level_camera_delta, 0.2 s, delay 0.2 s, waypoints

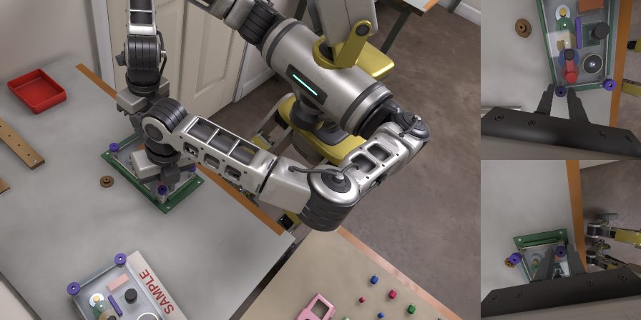R -101 683 595, 0 100 0, 60 0 80, 26. L -39 682 429, 0 100 0, 88 0 47, 26. Base. Camera 737, 15 78 60, 98 -18 0

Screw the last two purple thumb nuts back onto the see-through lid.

R500499500500390500500 L500500500500390500500 B500500500
